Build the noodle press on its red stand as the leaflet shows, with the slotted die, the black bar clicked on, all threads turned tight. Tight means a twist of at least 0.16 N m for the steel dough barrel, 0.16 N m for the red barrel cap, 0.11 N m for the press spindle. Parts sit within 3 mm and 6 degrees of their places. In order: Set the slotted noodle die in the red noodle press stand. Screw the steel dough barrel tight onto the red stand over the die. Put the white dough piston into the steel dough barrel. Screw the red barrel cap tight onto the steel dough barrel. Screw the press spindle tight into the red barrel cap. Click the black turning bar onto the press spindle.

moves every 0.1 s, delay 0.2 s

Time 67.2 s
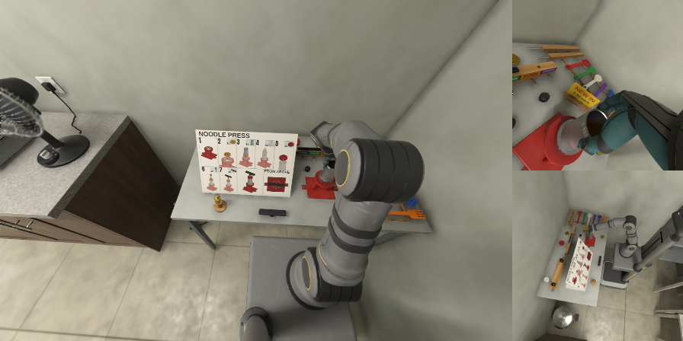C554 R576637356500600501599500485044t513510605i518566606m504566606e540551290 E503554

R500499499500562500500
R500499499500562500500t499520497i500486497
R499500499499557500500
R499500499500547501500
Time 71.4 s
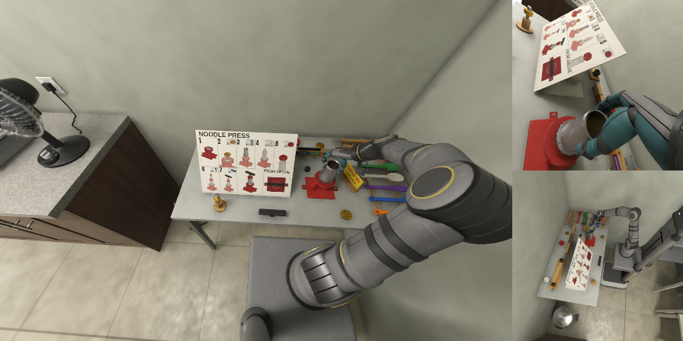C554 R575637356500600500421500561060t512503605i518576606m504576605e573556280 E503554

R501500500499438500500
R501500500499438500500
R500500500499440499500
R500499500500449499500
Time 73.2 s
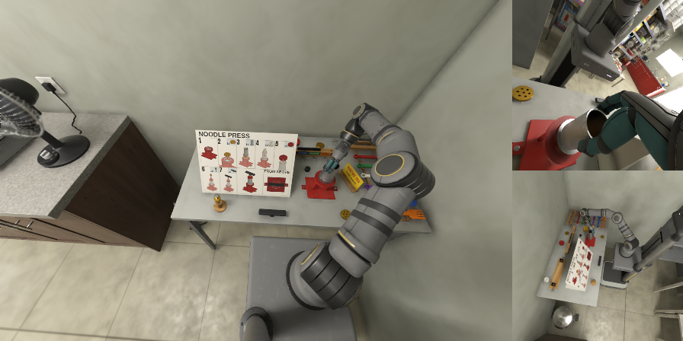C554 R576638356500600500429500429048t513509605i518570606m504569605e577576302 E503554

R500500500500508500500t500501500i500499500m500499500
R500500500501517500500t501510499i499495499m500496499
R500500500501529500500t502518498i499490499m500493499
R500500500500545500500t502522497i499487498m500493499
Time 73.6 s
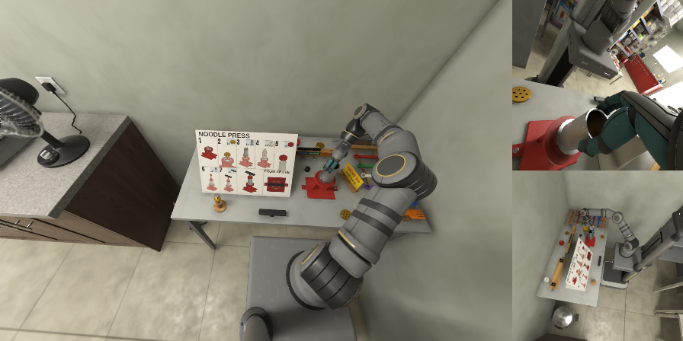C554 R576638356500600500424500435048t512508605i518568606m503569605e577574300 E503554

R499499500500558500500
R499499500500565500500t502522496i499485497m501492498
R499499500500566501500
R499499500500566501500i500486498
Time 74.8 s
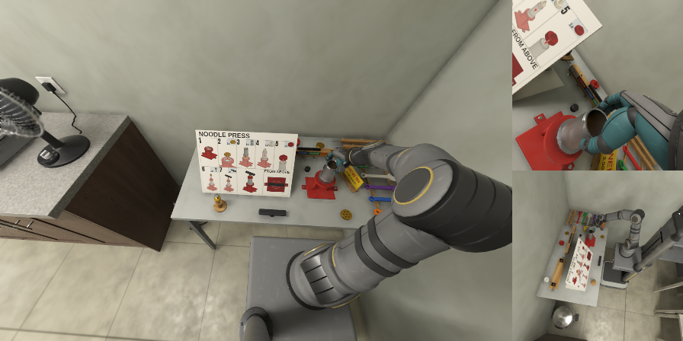C554 R576638356500600499500501600044t512511604i519567605m504568605e552545272 E503554

R500499500500522500500
R500499500500522500500
R499500501500523500500
R499500501499525500500e487500506
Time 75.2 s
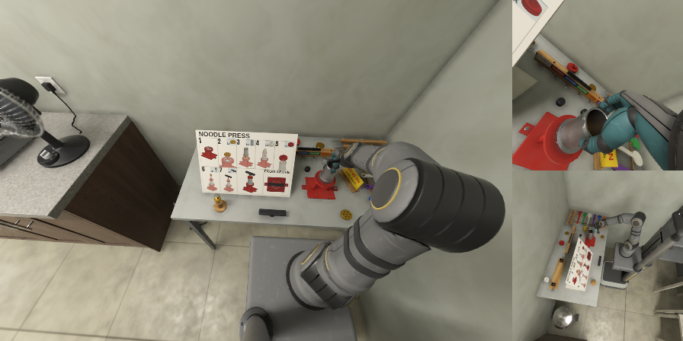C554 R576638356500600500534500594044t513511605i518568606m504568605e546545272 E503554

R500499501499528499500
R500499501499529499500
R501499501500531498500
R501499501500531498500
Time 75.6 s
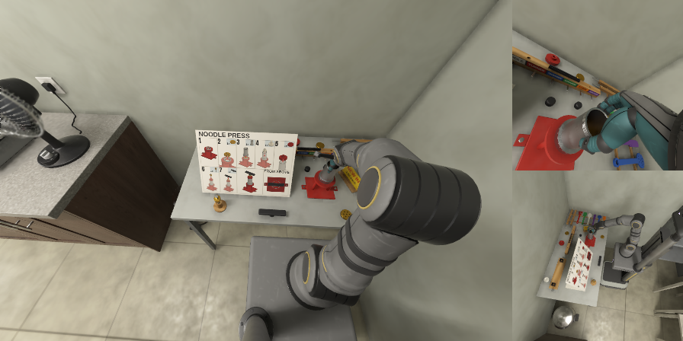C554 R575638356499600500563501578044t512511605i518568606m503568605e542545274 E503554

R501499500500530498500
R501499500499527499500
R501499500499523500500t507520496i499485497m499490498
R501499500499518500500
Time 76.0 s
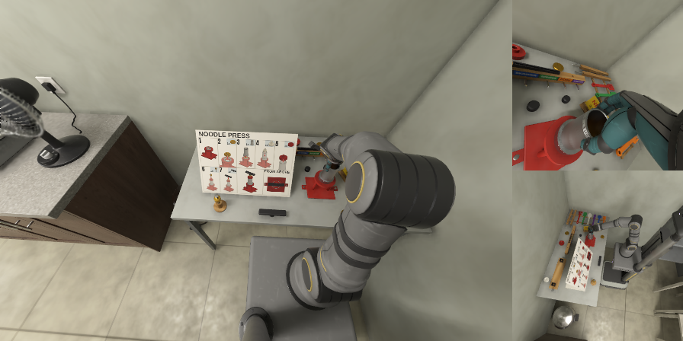C554 R576638357500600501588500548043t510511605i518567606m504568605e540546279 E503554

R501499499500512499500
Rt510522496m500491499
hold
hold
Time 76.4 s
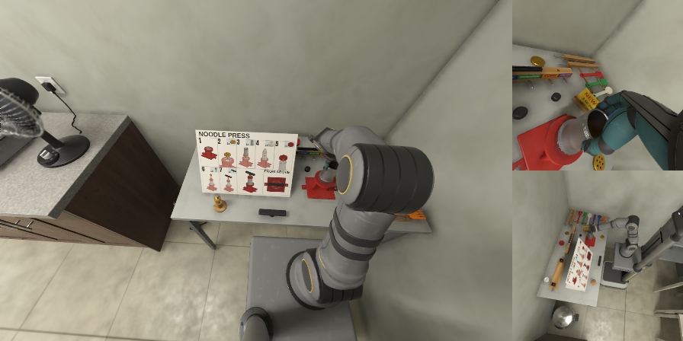C554 R576638357500600501595500530044t509511604i520566605m503568605e539547282 E503554

Rt507516498i498490499m500493499
Rt502506500i499497500m500498500
Rt499499500i500501500m500501500
R501499499t499499500i500501500m500501500
Rt499498500i500501500m500502500
Rt499498500i500502500m500502500
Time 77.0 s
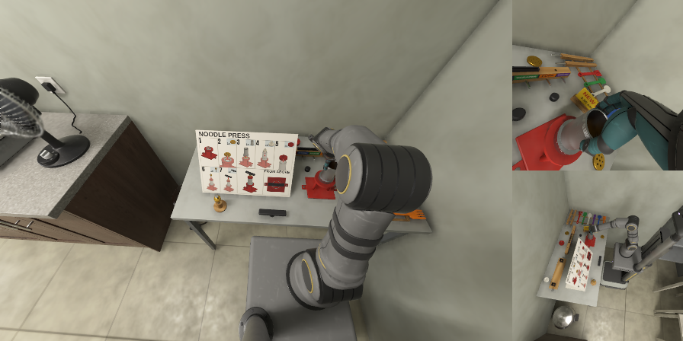C554 R576638356500600501596499529048t510508605i520569606m504570606e539547282 E503554

Rt500495500i500506500m500505500
Rt501494500i499508500m500506500
Rt502496500i498505500m500504500
Rt502498500
R500498500
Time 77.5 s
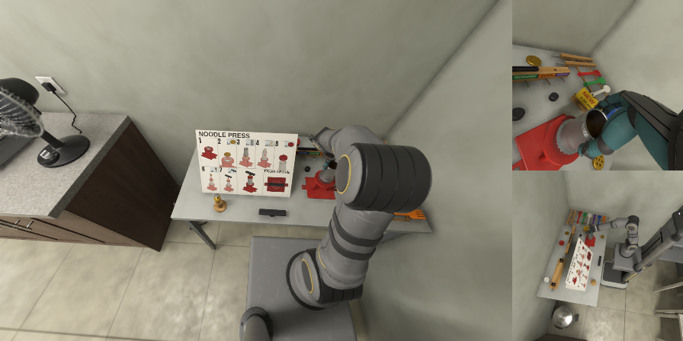C554 R576638356501600501596499529060t511503605i519576606m504576606e539547282 E503554

R500490500t501500500
R500481500
R496475500501499501500
R489475499502498502500
R474482499506495503500
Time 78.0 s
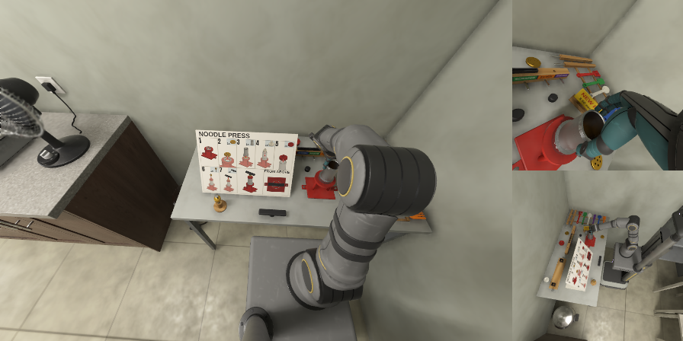C554 R576633356501600501596499529060t512503605i518576606m504576606e540546279 E503554

R459489498509493505500
R446495497512490506500
R440497496513489507500
R437499495514488507500
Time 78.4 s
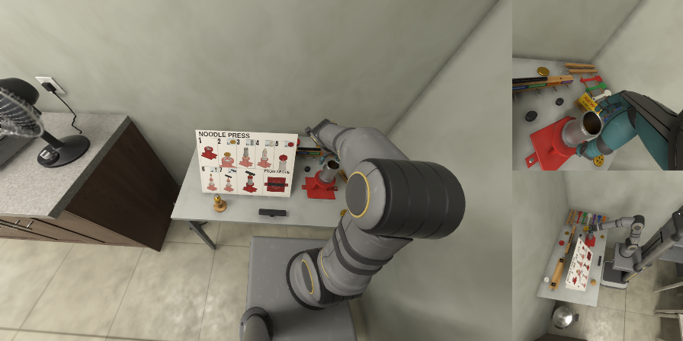C554 R564627356496599509594501535060t512503605i518576606m504576606e539544269 E503554

R437499496514488507500
R439499496514489507500
R443499497513490507500
R454500497510492506500
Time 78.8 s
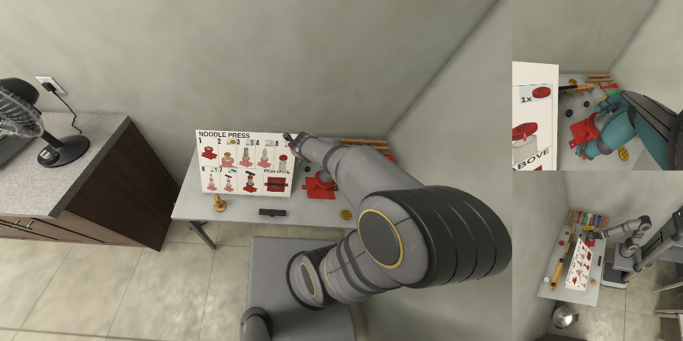C554 R541626355485596526587501549060t512503605i518576606m504576606e540543260 E503554

R467500498507493505500
R482500499504496503500
hold
hold
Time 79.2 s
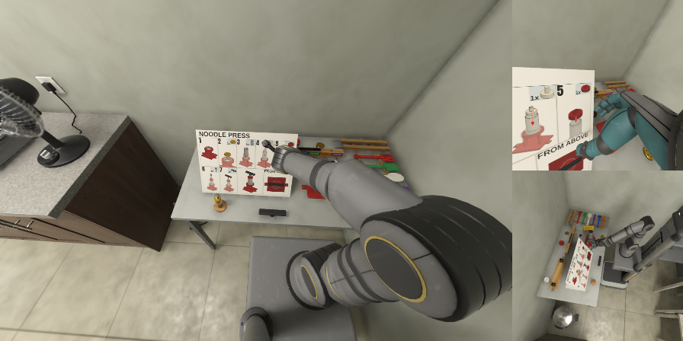C554 R524626354475590535582500558060t512503605i518576606m504576606e540543258 E503554

hold
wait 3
R502499501
hold
hold
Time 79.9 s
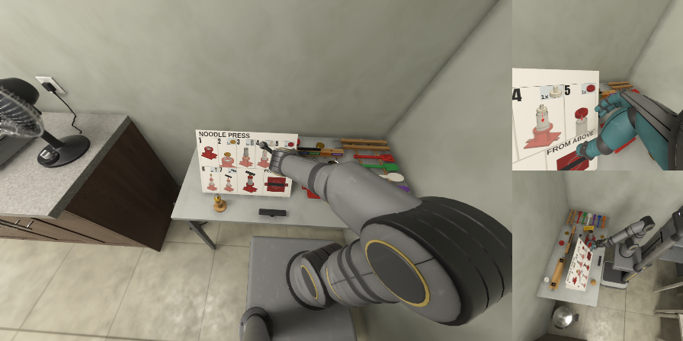C554 R523626354475590536581500558060t512503605i518576606m504576606e540543258 E503554

R501500501
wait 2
B500502500
B500506499
B499513499
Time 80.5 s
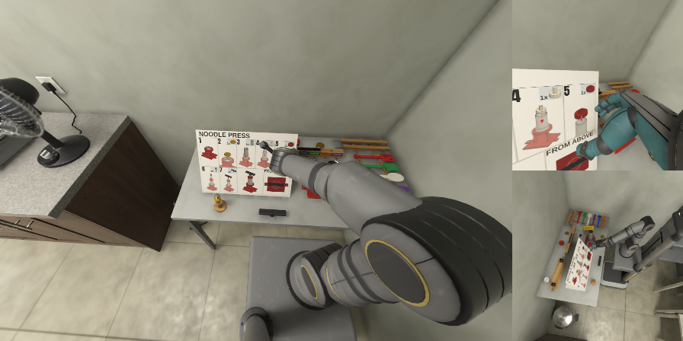C554 R523626354474590536581500558060t512503605i518576606m504576606e539543258 E503554

B499521498
B499529498
B499536497
B498542497
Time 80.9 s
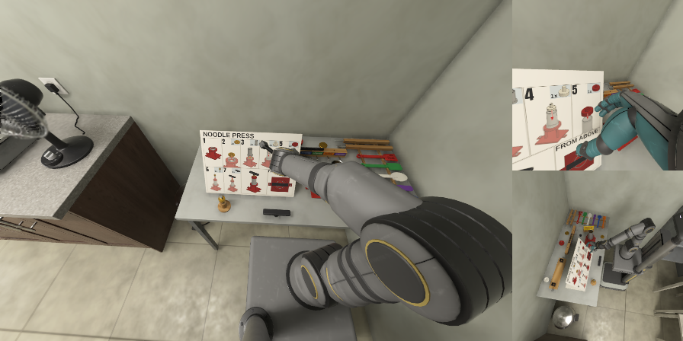C554 R523626354474590536581500558060t512503605i518576606m504576606e539543258 E503554

B498547496
B498552495
B498558495
B497562495
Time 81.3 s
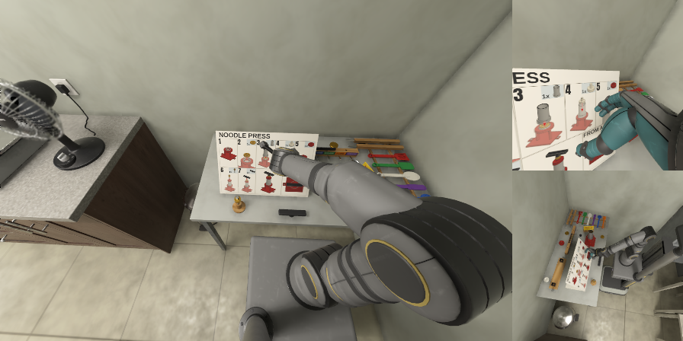C554 R523626354474590536581500558060t512503605i518576606m504576606e539543258 E503554

B497565495
B497568494
B497570494
B497572494
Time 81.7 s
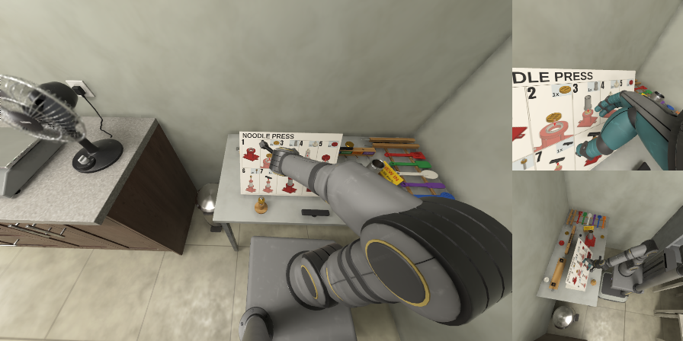C554 R523626354474590536581500558060t512503605i518576606m504576606e539543258 E503554

B497572494
B497572494
B497571494
B498569494
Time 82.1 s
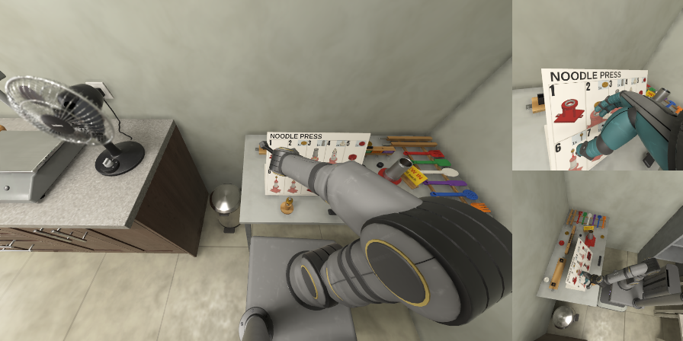C554 R523626354475590536581500558060t512503605i518576606m504576606e540543258 E503554

B498567494
B497564495
B497560495
B498555495
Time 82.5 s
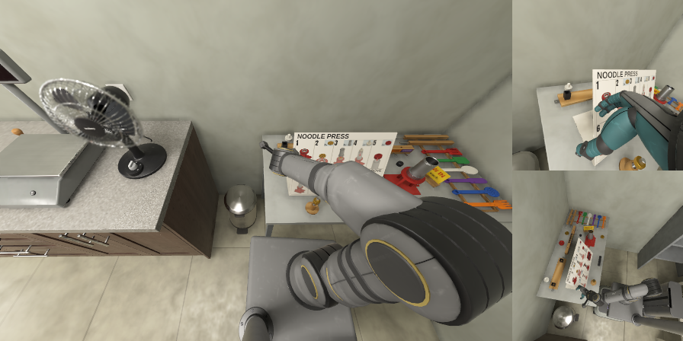C554 R523626354475590536581500558060t512503605i518576606m504576606e540543258 E503554

B498550496
B498544496
B498538497
B499532497
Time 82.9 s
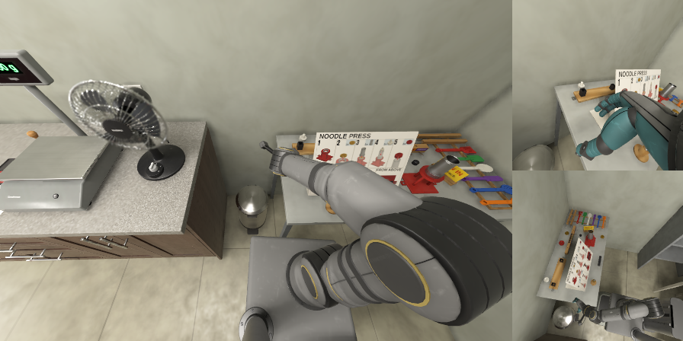C554 R524626354475590536581500558060t512503605i518576606m504576606e540543258 E503554

B499525498
B499518498
B499510499
hold
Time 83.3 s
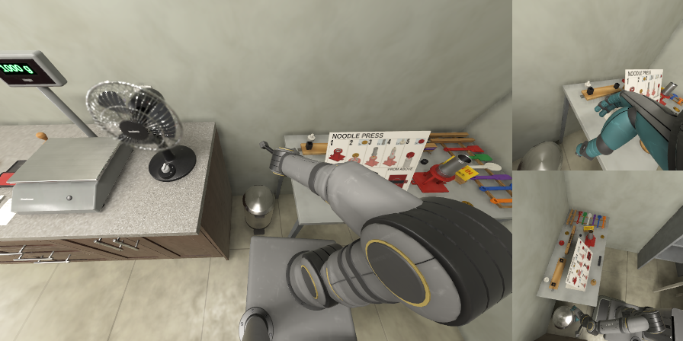C554 R524626354475590536581500558060t512503605i518576606m504576606e540543258 E503554

hold
hold
hold
hold
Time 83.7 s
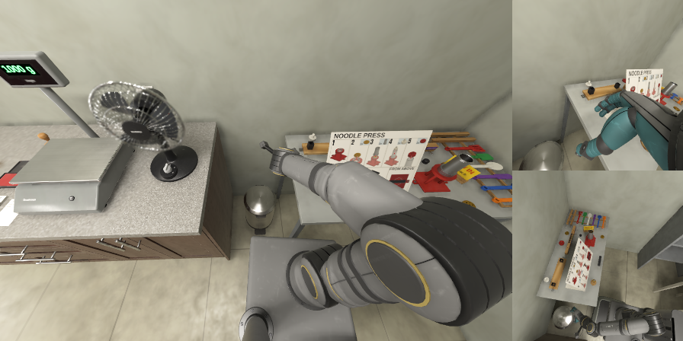C554 R523626354474590536581500558060t512503605i518576606m504576606e539543258 E503554

hold
hold
B501503495
B503509484
B506517469
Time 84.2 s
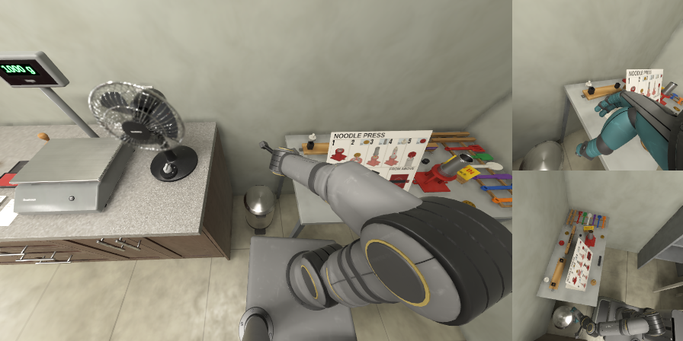C554 R523626354474590536581500558060t512503605i518576606m504576606e539543258 E503554

B509525455
B511531443
B513535435
B514538430
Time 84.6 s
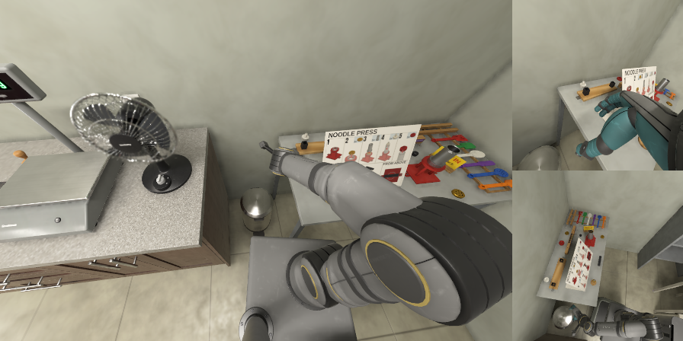C554 R523626354474590536581500558060t512503605i518576606m504576606e539543258 E503554

B515539427
B515539428
B514536433
B512532440
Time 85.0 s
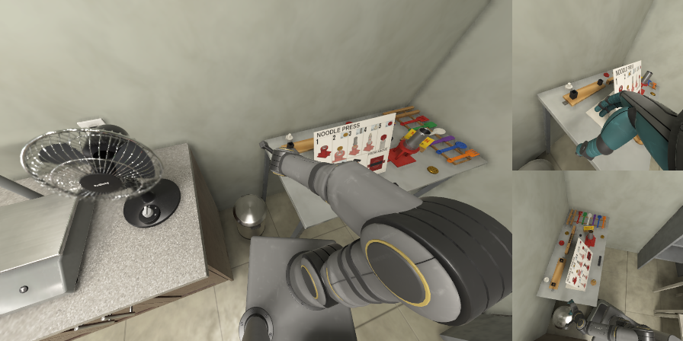C554 R523626354475590536581500558060t512503605i518576606m504576606e540543258 E503554

B510526451
B507520464
B504512478
hold
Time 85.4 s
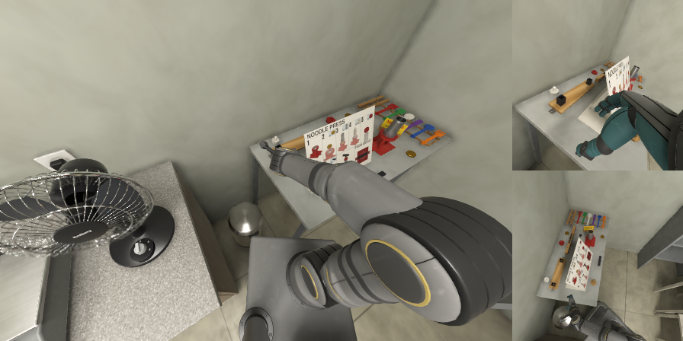C554 R524626354475590536581500558060t512503605i518576606m504576606e540543258 E503554

hold
hold
hold
hold
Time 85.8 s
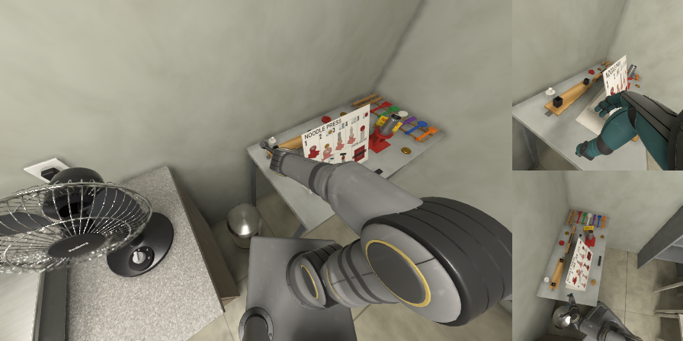C554 R523626354474590536581500558060t512503605i518576606m504576606e539543258 E503554

hold
R497504510m500499500
R493508521501500501500t501506500i500495500m500494500
R487514535502500502500t501511500i500490500m500488500
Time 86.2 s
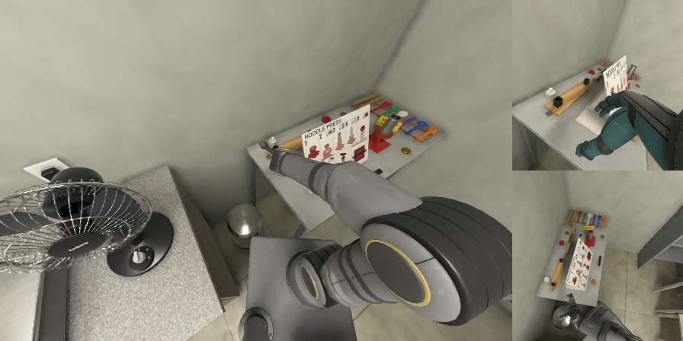C554 R523626355475590536581500558060t512503605i518576606m504576606e539543259 E503554

R484517544503500502500t500511500i500490500
R483520551503500502500t500503500i500496500m499494500
R485522554504499503500t500503500i500496500
R490523554504499503500i500497499m500498499
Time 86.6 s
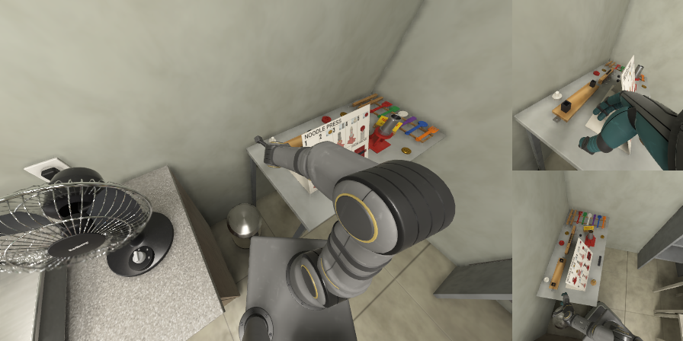C554 R517632369473588538581500558040t513513605i518566606m504564606e534545276 E503554

R494523552504499503500t501513498i499490498m500495498
R499524551t500500499i500499500m500499500
R502525550503500502500t500499500m500501500
R505525551503500502500
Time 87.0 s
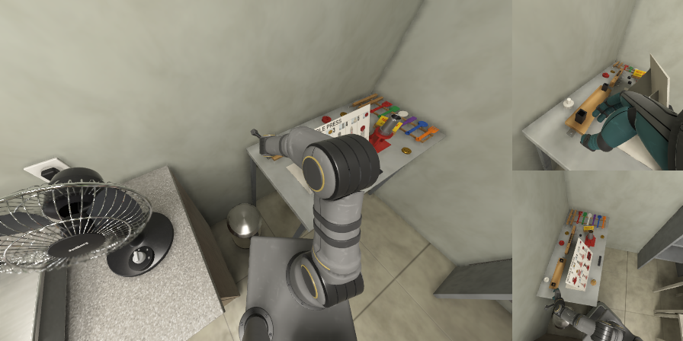C554 R514641389470586541581500559028t513519604i518560605m503561605e529554294 E503554

R506525550503499502500
R507524549503499501500
R509523546503499501500
R510520541
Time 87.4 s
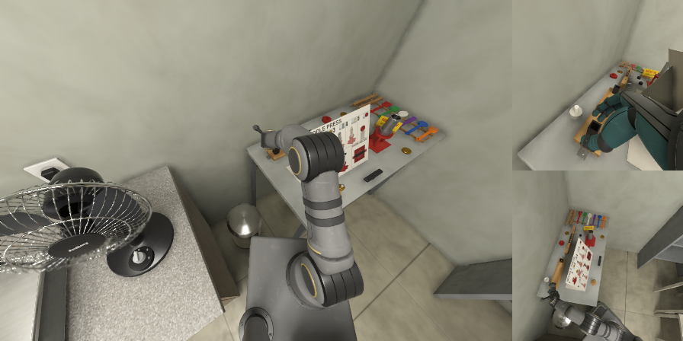C554 R515651407468584543580500560036t513515604i518563606m503563605e527567308 E503554

R510517536
R511515533501500501500
R511514531
R511513528
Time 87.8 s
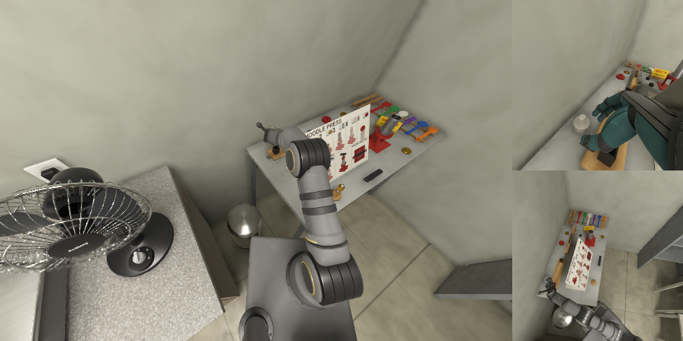C554 R518658422467583544580500560036t513515604i518563606m503563605e530580318 E503554

R509510523
R507506514
hold
hold
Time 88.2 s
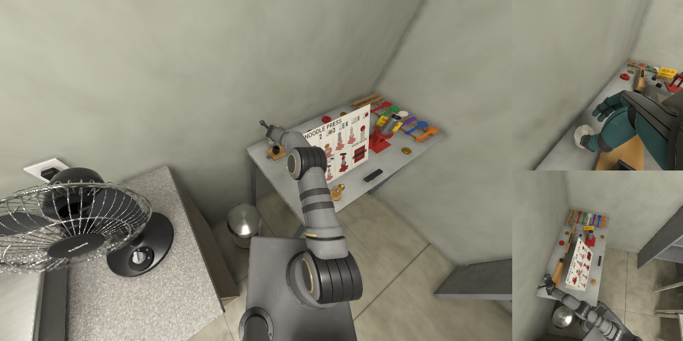C554 R521662430466583544580500560036t513515604i518563606m503563605e533592322 E503554

hold
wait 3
R500499499
hold
hold
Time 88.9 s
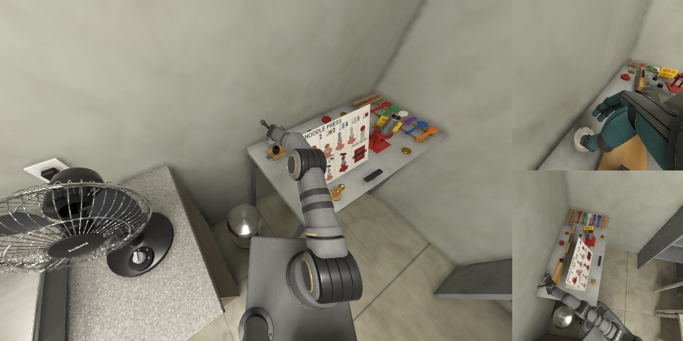C554 R522662431466583544580500560036t513515604i518563606m503563605e533592322 E503554

hold
R501508504t500503500i500497500m500498500
R502516508t500506499i500496499m500499500
R502521510t501519496i499487497m500494499
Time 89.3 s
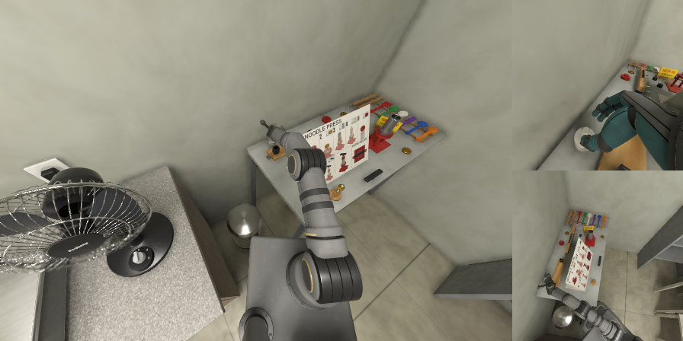C554 R522663431466583544580500560035t513515604i518563606m503563605e533593323 E503554

R501521509t500501500i500499500m500499500
R500519507501500500500t501512497i500492498m500495499
R500516505t499493502i500505502m500500501
R500510502i500504501
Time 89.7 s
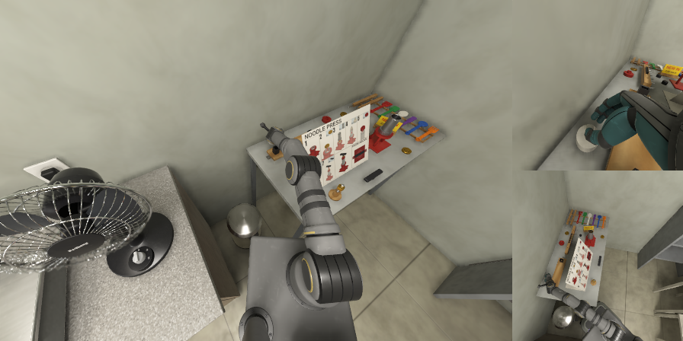C554 R522671434466583544580500560020t513525603i518556604m503559605e532604324 E503554

Rt499492502
hold
hold
Rt500506500i500495500m500495500
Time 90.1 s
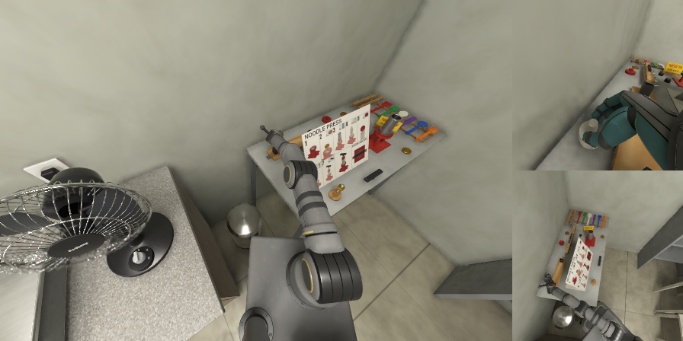C554 R522673435466583545580500560027t512520605i518560605m503559605e532607324 E503554

hold
Rt500506500i500495500m500494500
Rt500505500i500494500m500494500
Rt500505500i500495500m500494500
Rt500505500i500494500m500494500
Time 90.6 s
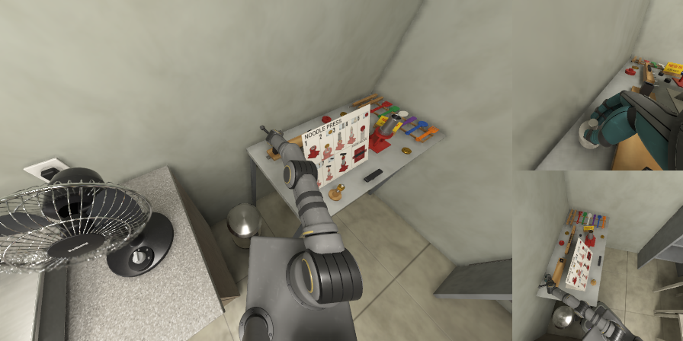C554 R522673435466583545580500560016t512526605i518554605m503554606e532607324 E503554

Rt500502499i500498499m500499499
Rt501508497i500496498m500498498
Rt501514495i499493497m500497498
Rt502516494i499491497m500495498
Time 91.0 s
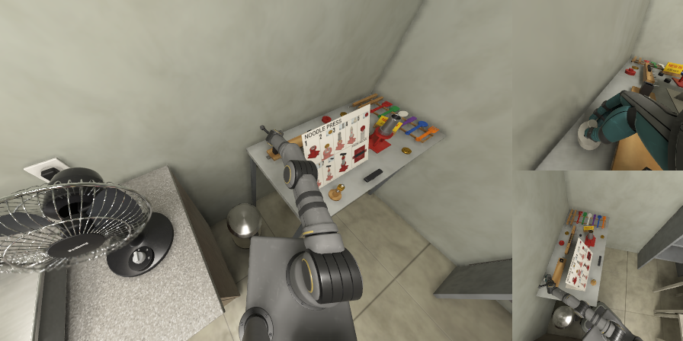C554 R522673435466583545580500560011t512527605i518551606m503550606e532607324 E503554

R500495500
R500487499t501514495i500490497
R500477497
R500469492
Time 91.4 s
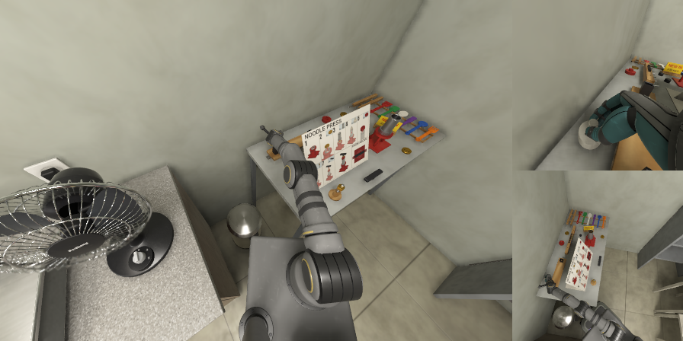C554 R522672435466583545580500560009t513529604i517551605m503551605e532606324 E503554

R500467490
R500470489
R501478492e505476494
R501488495
